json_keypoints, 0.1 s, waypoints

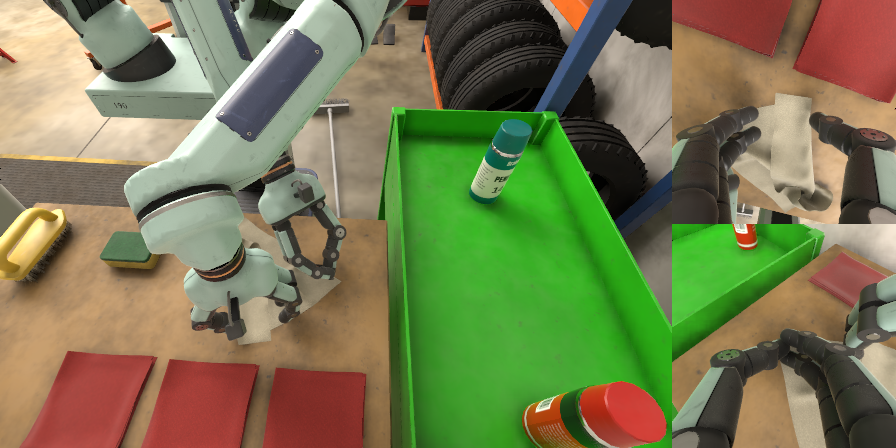R 590 383 838, 54 46 -71, 65 -76 0, 0, tips 0 -4 173, 15 4 176, -15 4 176. L 687 278 839, -1 1 -100, 41 -91 -1, 66, tips 0 45 177, 15 -43 178, -15 -43 178. Camera 872 433 1345, -60 -6 -80, -8 100 -2
{"right": {"points": [525.4, 328.7, 923.7, 583.3, 390.9, 838.4, 596.3, 375.6, 838.4], "thumb": [0.0, -3.9, 173.1], "index": [15.2, 4.3, 176.5], "middle": [-15.2, 4.3, 176.4]}, "left": {"points": [687.9, 276.7, 959.4, 704.3, 238.9, 838.8, 669.6, 317.1, 839.9], "thumb": [0.0, 45.1, 176.6], "index": [15.2, -42.8, 178.2], "middle": [-15.2, -43.2, 178.1]}}

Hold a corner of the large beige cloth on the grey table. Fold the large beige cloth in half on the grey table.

{"right": {"points": [528.9, 334.7, 913.1, 587.1, 397.2, 828.2, 600.0, 381.9, 828.3], "thumb": [0.0, 5.1, 168.1], "index": [15.2, -3.7, 172.5], "middle": [-15.2, -3.7, 172.4]}, "left": {"points": [688.1, 276.5, 951.2, 704.2, 238.5, 830.6, 670.3, 317.3, 831.7], "thumb": [0.0, 45.6, 177.0], "index": [15.2, -43.2, 178.3], "middle": [-15.2, -43.5, 178.1]}}
